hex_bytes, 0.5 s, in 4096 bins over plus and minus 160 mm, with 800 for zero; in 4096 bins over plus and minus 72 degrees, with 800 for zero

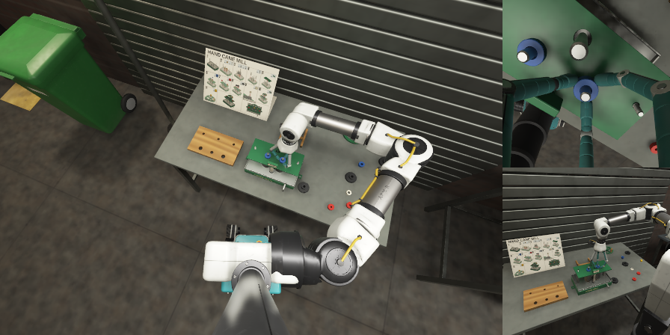R 146 977 418, 0 100 0, 96 0 -26, 25, tips 0 -18 199, 15 9 199, -18 11 199. Base. Camera 1146, 0 93 36, 100 0 0

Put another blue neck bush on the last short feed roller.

7FD802825800800800F108007C980E87783F82C78D84182D800800800
